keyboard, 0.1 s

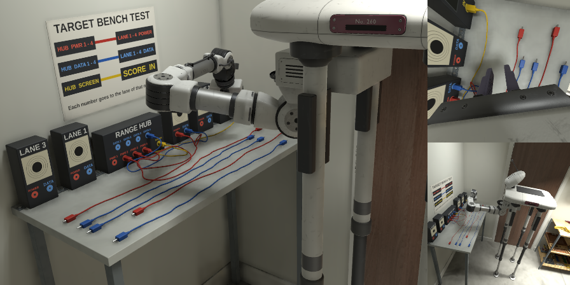R 29 480 1637, 10 90 42, 97 1 -25, 25. Base. Camera 1450, -2 35 94, 100 7 0

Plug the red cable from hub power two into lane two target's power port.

> d17 f9 w13 e4
